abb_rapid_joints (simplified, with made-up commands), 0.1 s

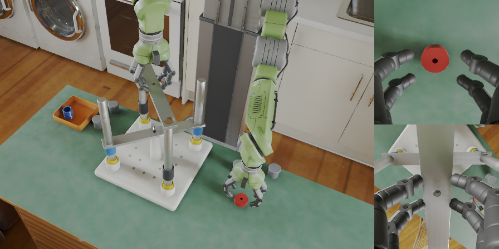R joints -22 22 74 18 118 151 4, 566 -2 369, 0 0 -100, -71 70 0, 32, tips 18 -23 146, 18 25 146, -18 25 146, -18 -23 146. L joints 14 28 17 35 150 96 47, 585 329 52, 0 1 -100, 0 100 1, 58, tips 19 37 146, 18 -37 146, -18 -37 146, -18 37 146. Torso joints 847. Base. Camera 1264 419 1081, -62 -27 -74, -44 90 4
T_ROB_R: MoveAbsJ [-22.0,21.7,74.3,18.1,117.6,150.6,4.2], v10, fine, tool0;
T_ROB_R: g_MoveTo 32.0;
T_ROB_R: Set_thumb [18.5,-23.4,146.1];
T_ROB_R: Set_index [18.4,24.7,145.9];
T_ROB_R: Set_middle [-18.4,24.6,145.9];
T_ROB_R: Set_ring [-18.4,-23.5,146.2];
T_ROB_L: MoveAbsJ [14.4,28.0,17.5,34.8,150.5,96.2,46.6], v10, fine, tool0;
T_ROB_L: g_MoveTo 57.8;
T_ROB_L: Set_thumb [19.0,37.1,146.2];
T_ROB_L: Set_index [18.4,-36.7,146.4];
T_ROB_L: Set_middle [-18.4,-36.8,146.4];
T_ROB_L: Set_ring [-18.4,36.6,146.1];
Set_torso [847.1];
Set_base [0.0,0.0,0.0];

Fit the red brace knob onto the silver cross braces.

T_ROB_R: MoveAbsJ [-21.8,20.3,74.2,19.7,118.3,150.2,4.9], v80, fine, tool0;
T_ROB_R: g_MoveTo 17.1;
T_ROB_R: Set_thumb [18.5,-4.5,139.1];
T_ROB_R: Set_index [18.4,-1.2,136.3];
T_ROB_R: Set_middle [-18.4,-1.3,136.3];
T_ROB_R: Set_ring [-18.4,2.0,136.6];
T_ROB_L: MoveAbsJ [14.4,27.9,17.6,34.9,150.4,96.2,46.6], v10, fine, tool0;
T_ROB_L: g_MoveTo 58.4;
T_ROB_L: Set_index [18.4,-37.4,146.6];
T_ROB_L: Set_middle [-18.4,-37.6,146.6];
T_ROB_L: Set_ring [-18.4,36.6,146.0];
Set_base [-0.1,0.0,0.0];
